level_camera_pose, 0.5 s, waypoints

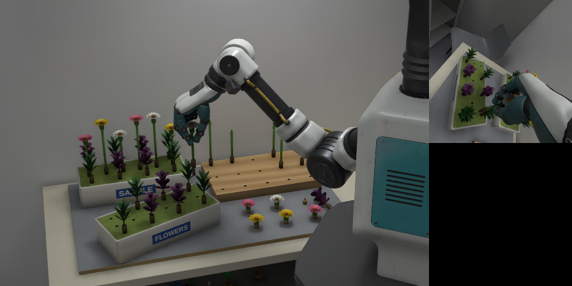R -68 753 1493, -1 100 5, -100 -1 -7, 0, tips 14 39 124, 24 53 126, 6 51 123, -10 43 56, -22 42 51. Base. Camera 989, -1 46 89, 100 2 0
R483688623499600505400499493000t500500500i500500500m500500500r500500500l500500500 B500500500

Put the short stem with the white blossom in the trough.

R460688608497600504407499463000t503509497i498493497m500499499l501499501
